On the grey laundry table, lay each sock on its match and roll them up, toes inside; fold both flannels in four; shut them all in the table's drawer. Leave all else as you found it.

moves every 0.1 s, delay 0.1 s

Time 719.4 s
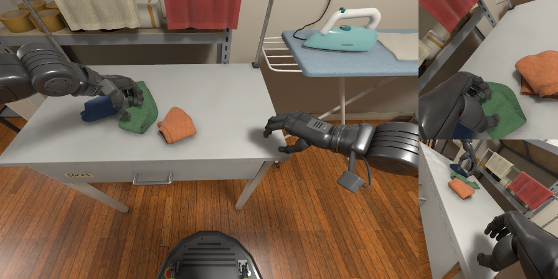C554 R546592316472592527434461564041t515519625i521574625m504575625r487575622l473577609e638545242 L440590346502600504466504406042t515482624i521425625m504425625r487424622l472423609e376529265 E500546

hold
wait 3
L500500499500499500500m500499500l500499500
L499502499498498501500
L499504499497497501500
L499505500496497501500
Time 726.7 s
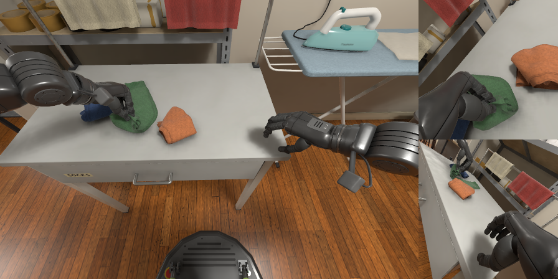C554 R546592316472592527434461564041t515519625i521574625m504575625r487575622l473577609e638545242 L437591338501600503469503405000t515463626i522448626m503448626r487453622l473451609e373530261 E500546

L492499478504502499500
L492502479503502498500
L493505480503502498500
L493508481503502499500
L494510483503502499500
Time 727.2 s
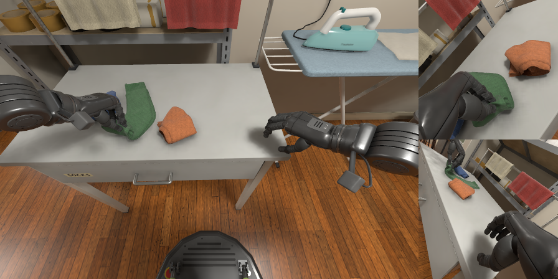C554 R546591316472592527434461564041t515519625i521574625m504575625r487575622l473577609e638545242 L434592328504599510466510406000t515463626i522448626m503448626r487453622l473451609e367537248 E500546

L494511485503502499500
L495511487503502499500
L495510488502501499500
L496510490502501499500
L497510492502501499500
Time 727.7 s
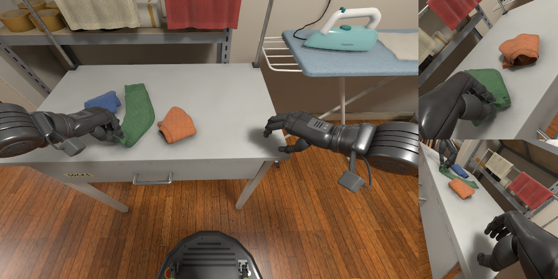C554 R546591316472592527434461564041t515519625i521574625m504575625r487575622l473577609e638545242 L432597322506599514464515408000t515463626i522448626m503447626r487453622l473451609e364544238 E500546

L497509494
L498505496
L499502498
L500501499500500500500
hold
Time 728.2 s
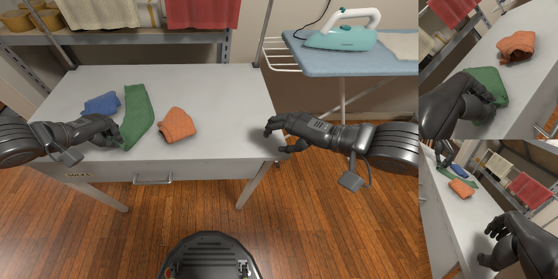C554 R546591316472592527434461564041t515519625i521574625m504575625r487575622l473577609e638545242 L431600320506599516463517409000t515463626i522448626m503447626r487453622l473451609e364547234 E500546

L500500500
L500499500499500500500
L500498501497500501500
L500498501495500502500
L501497501494500503500
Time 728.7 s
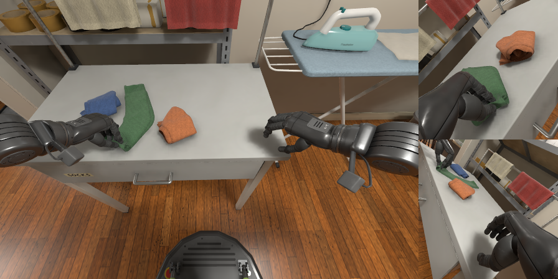C554 R546591316472592527434461564041t515519625i521574625m504575625r487575622l473577609e638545242 L431600320506599514463515408000t515463626i522448626m503447626r487453622l473451609e364547235 E500546

L501496501493500503500
L501495502492499503500
L501495503491499504500
L501495503491500504500
L501495502491500504500
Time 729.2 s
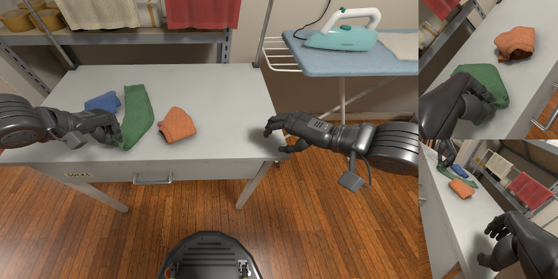C554 R546591316472592527434461564041t515519625i521574625m504575625r487575622l473577609e638545242 L431598320500600501463501407000t515463626i522448626m503448626r487453622l473451609e365542242 E500546

L501494502490500504500
L502494503489500504500
L502495503489500504500
L502495503489499505500
L502495503489499505500
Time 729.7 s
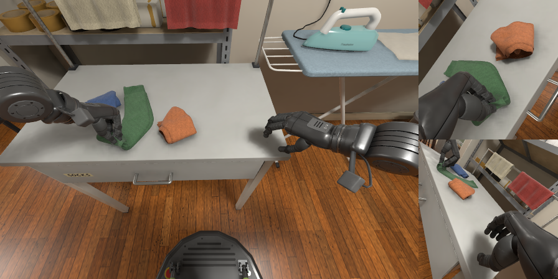C554 R546591316472592527434461564041t515519625i521574625m504575625r487575622l473577609e638545242 L431596321494598484464483408000t515463626i522448626m503448626r487453622l473451609e368536251 E500546

L502495505489499505500
L503496506488499505500
L503496506488499505500
L504496507488499504500
L503497508489499504500
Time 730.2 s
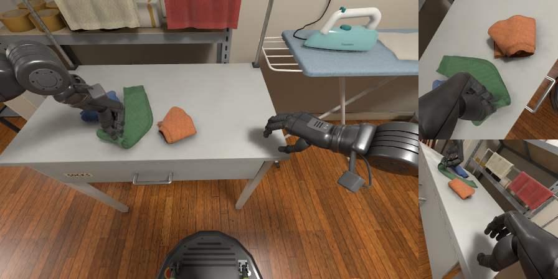C554 R546592316472592527434461564041t515519625i521574625m504575625r487575622l473577609e638545242 L432594323487593465468462413000t515463626i522448626m503448626r487453622l473451609e374530263 E500546

L504497509489498504500
L504497509489498505500
L504498510489498504500
L504499510489499504500
L504500509489499504500
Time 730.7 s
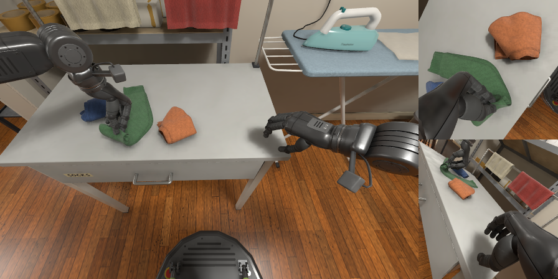C554 R546592316472592527434461564041t515519625i521574625m504575625r487575622l473577609e638545242 L434593327483583447473445421000t515463626i522448626m503448626r487453622l473451609e382526274 E500546

L504501508490499504500
L503503508490498504500
L503504508491498503500
L503505508491498503500
L503506507492499503500
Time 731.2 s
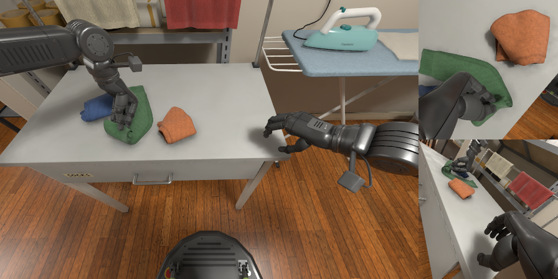C554 R546592316472592527434461564041t515519625i521574625m504575625r487575622l473577609e638545242 L435594331480572434479431431000t515463626i522448626m503448626r487453622l473451609e391526285 E500546

L503506507492499503500
L502507506493499502500e517504514
L502510506494499502500e516506513
L502510504496499501500e512506510
hold
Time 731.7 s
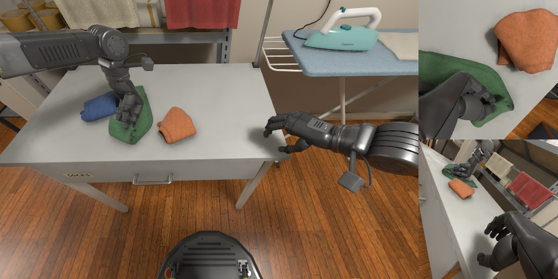C554 R546592316472592527434461564041t515519625i521574625m504575625r487575622l473577609e638545242 L437598334478562425483422440000t515463626i522448626m503448626r487453622l473451609e400528292 E500546

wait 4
L499499499
hold
hold
L499499499
hold
hold
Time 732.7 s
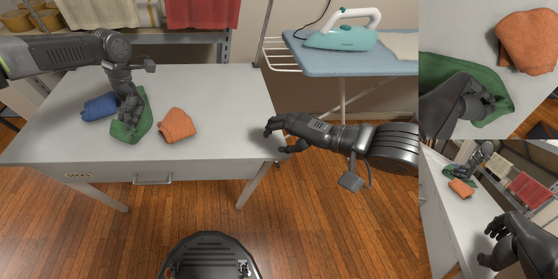C554 R546592316472592527434461564041t515519625i521574625m504575625r487575622l473577609e638545242 L437599334478562424483421441000t515463626i522448626m503448626r487453622l473451609e401529293 E500546

L499496500
L500494500
L500493501500499500500
L501495502499498500500
L501497504499498500500
L502499506499498500500
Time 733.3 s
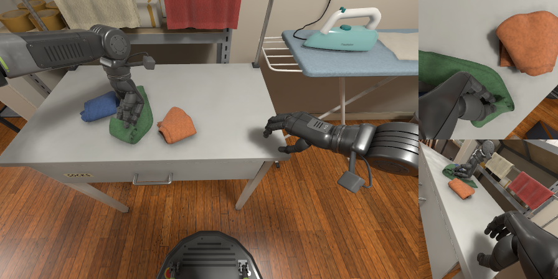C554 R546592316472592527434461564041t515519625i521574625m504575625r487575622l473577609e638545242 L437597335479562424484421441000t515463626i522448626m503448626r487453622l473451609e401529293 E500546

L502500507499498501500
L502500507499497501500
L501501505
L501503504500498500500
L500504502
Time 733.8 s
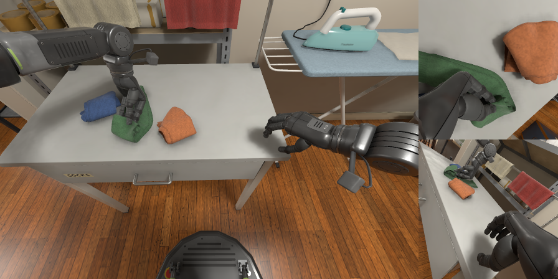C554 R546592316472592527434461564041t515519625i521574625m504575625r487575622l473577609e638545242 L438597338482560422487420441000t515463626i522448626m503448626r487453622l473451609e405530296 E500546

L500504501500499500500
L499502500500499500500
hold
hold
L500499499
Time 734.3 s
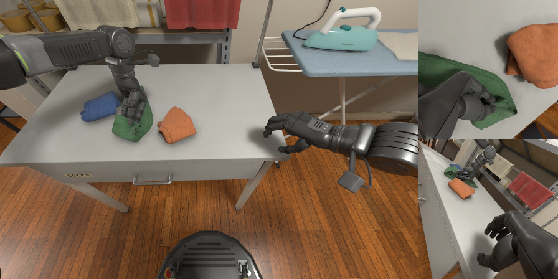C554 R546592316472592527434461564041t515519625i521574625m504575625r487575622l473577609e638545242 L438599339483560422488420441000t515463626i522448626m503448626r487453622l473451609e405531296 E500546

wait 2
L500499500t504461480
L500498502501500499500t503473488i498512495m501503497r499493501l498494501
L500496503505500498500t500499497i499493500m501489500r499479502l498482501
L500495503511500497500t500517499i499480499m501480500r499473501l498477500
L500495502514500497500t500522500i499481500m500484500r501484499l501482499e483489487
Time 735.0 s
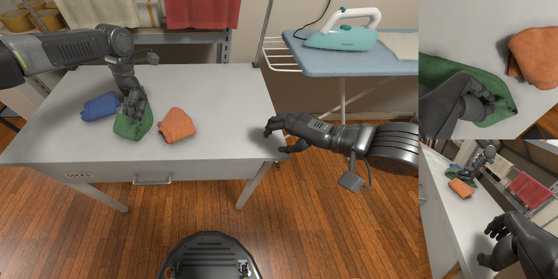C554 R546592316472592527434461564041t515519625i521574625m504575625r487575622l473577609e638545242 L438599340484563424487422438004t515462624i521444626m504441625r486439624l471439610e405531296 E500546

L500495502515500497500i500483499m500484499r502493498
L500496502514500497500t500506500i500493499m500488499r501497498l502495499
L500497502515500497500m500490500r500497499
L500498502515500497500
L500498501515500496500i500501501m500498501l500499500
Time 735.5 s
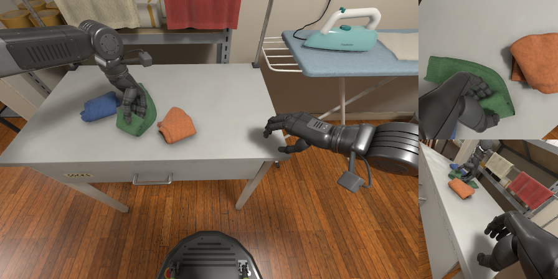C554 R546592316472592527434461564041t515519625i521574625m504575625r487575622l473577609e638545242 L439598343487580442483441421043t515481624i521425625m504421625r487425621l473424609e397527290 E500546

L500498501514500496500
L500498501514500496500i500501500m500502500
L500497501514500497500m500505500e486498485
L500496500515500497500m500505500
L500493500515500497500
